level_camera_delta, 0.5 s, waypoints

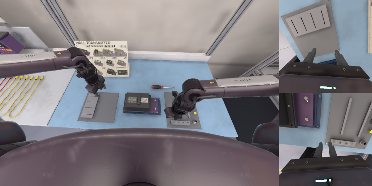R 197 587 164, -1 100 1, 99 1 16, 20. L -263 557 325, 0 100 0, 41 0 91, 64. Base. Head 0 60. Camera 691, 0 87 49, 100 0 0

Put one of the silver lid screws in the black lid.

R640543478499442499500 L501500500500500500500 B500500500
